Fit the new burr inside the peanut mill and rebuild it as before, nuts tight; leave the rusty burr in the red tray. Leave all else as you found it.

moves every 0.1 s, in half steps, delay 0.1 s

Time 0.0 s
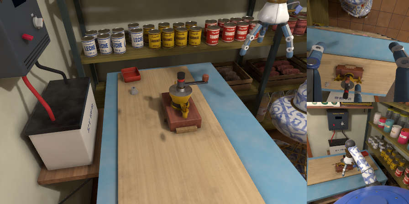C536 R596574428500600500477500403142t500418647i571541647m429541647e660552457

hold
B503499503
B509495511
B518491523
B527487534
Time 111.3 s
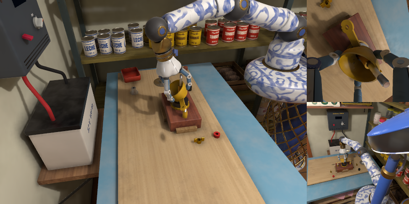C536 R520612424525597503560487421076t500454646i540522646m460523646e576546461

R504486502498500513500
R504480502498500515500
R505476503497500518500
R507472502497500521500
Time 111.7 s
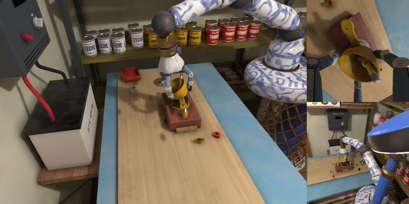C536 R521609424517599501561491421076t500454646i540522646m460523646e579538464

R510470502497500524500i470484490m529485491
R510468502497500527500
R510468502497500530500
R513466502495500531500
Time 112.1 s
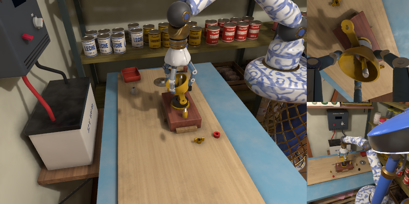C536 R522603425495600499561502421076t500454646i540523646m460523646e590521469

R514462504493500535500
R514460504493500538500
R515460502495500537500
R511460501497500524500
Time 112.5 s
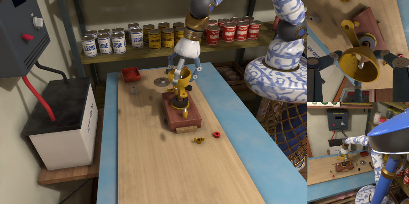C536 R524596425471596495559514421076t500454646i540523646m460523646e602510472

R503460500
R498464501
R500466500
R500468500
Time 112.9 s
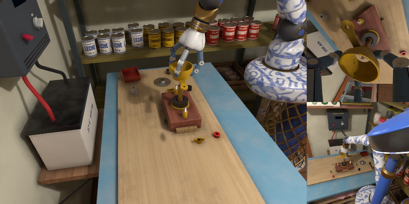C536 R524589425465593495558517420076t500455646i540523646m460523646e609505473

R500474500t500521495i470485490
R500482500
R500488500
R501492502
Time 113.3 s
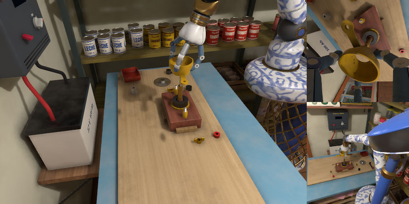C536 R524584425465593495558517420076t500455646i540523646m460523646e610505473

hold
hold
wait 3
R502498499
hold
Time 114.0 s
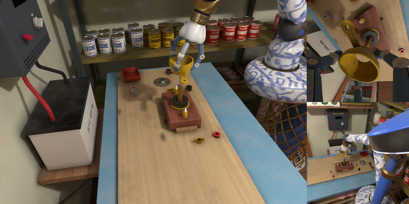C536 R524584425465593495558517420076t500455646i540523646m460523646e610504474

Rm530486491
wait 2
R507496499
R514496495
R529500491
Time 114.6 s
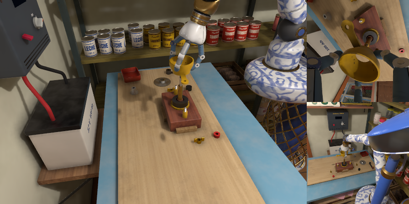C536 R525584425465593495558517420076t500455646i540523646m461524646e611504473

R544504483
R560512477
R574520472
R583530470
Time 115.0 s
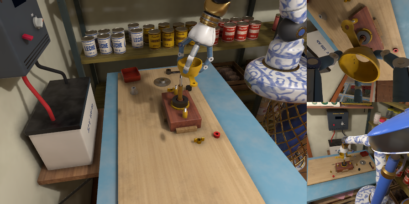C536 R535586421464593495558518420076t500455646i540523646m461524646e618501473

R590536466
R590544466i469486490m529485491
R589552468
R583560470
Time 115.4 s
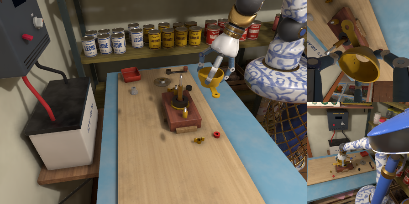C536 R554595414464593495558518420076t500455646i540523646m460524646e625499470

R578566471
R570572473502500499500
R562576477
R549578483
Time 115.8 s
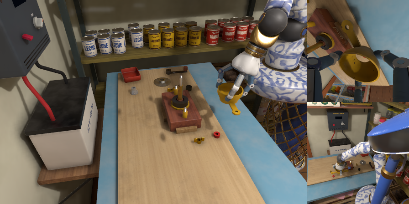C536 R569610408464593496558518420076t500455646i540523646m460524646e624501463

R539576487
R526570490
R516562494
R511554498
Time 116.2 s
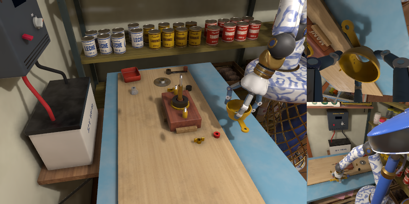C536 R576624406464593496558518420076t500455646i540523646m460524646e621504456

R507546499
R503536500
R501528502
R501518502
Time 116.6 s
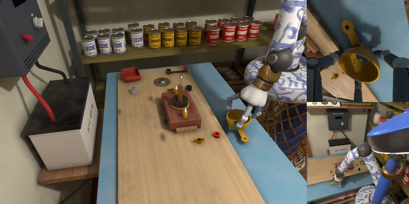C536 R577635405465593496558518420076t500455646i540523646m460524646e618509448

R501512502t500516497i476489494m523489495
R500504500t500505499i492496499m508496499
R500500500t500499500i501500500m499500500
Rt500499500i501500500m499500500
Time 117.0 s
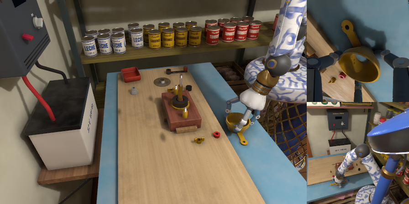C536 R578638405465593496558518420078t500454646i541524647m460524646e618510446

R500498500t500498500i501501500m499501500
R500496500t500498500i501501500m498501500
R500496500t500494500i504503500m495503500
R501494502t500489500i510506500m490505500
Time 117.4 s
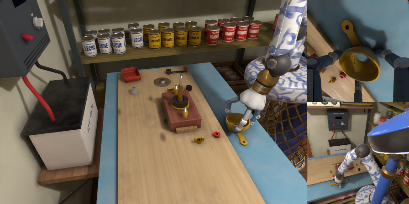C536 R577638405465593496558518420083t500452646i543525647m458525646e618510446

R501494502t500489500
R504492502i506503500
R506490500
R507486502
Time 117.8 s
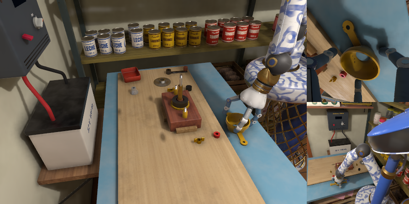C536 R578637405465593496558518420103t500441646i552530647m449530646e618510447

R507484502
R506488500
hold
hold
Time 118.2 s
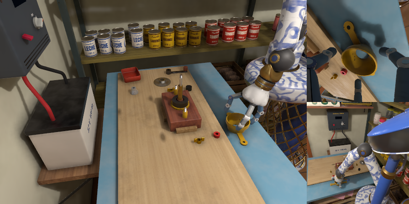C536 R579634405465593496558518420104t500440646i552530647m448530646e620508449

hold
R500490500
R500476500t500505501i498499500m503498501
R498454501t500511501i493496500m508495501
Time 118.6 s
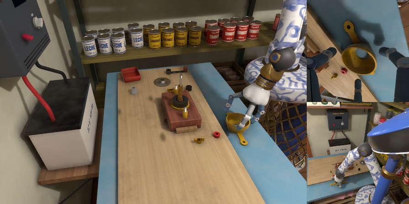C536 R579632405465593496558518420103t500441646i552530647m449530646e620507450

R497434503502500496500t500513500i490494500m511493500
R486414505502500490500t500509500i490494500
R473406508501500486500i490494500m510494500
R457406514501500486500t500503500i490494500m510494500
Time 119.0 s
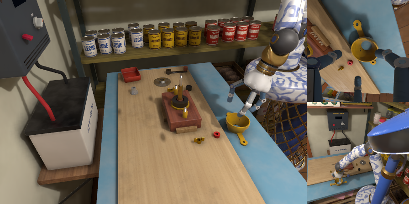C536 R578618406469595496558516420080t500453647i542524647m459524647e622503459

R445412519501500486500t500508500i490494500m510494500
R430422524501500486500t500512500i489494500m511494500
R422432529502500485500t500512500i489494500m511494500
R414440530502500485500t500512500i489494500m511494500
